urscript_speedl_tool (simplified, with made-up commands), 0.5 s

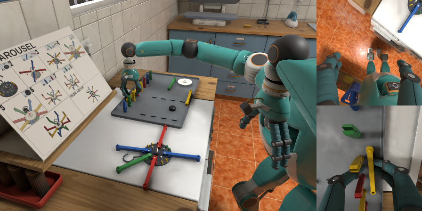R -142 566 992, -1 100 -5, -95 1 30, 21, tips 0 -19 145, 12 18 147, -12 19 147. L 259 383 429, 0 100 0, -26 0 97, 126, tips 0 75 145, 12 -74 147, -12 -74 147. Base. Camera 589, 0 54 84, 100 1 0

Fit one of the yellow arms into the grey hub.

right: speedl(in_tool([0.000, 0.000, 0.000, 0.00, 0.00, 0.00]), a=5)
right: rq_move(255)
right: set_thumb([0.000, 0.017, 0.002])
right: set_index([0.000, -0.017, 0.000])
right: set_middle([0.000, -0.017, 0.000])
left: speedl(in_tool([0.000, 0.000, 0.000, 0.00, 0.00, 0.00]), a=5)
left: rq_move(0)
left: set_thumb([0.000, 0.000, 0.000])
left: set_index([0.000, 0.000, 0.000])
left: set_middle([0.000, 0.000, 0.000])
set_base([0.000, 0.000, 0.000])
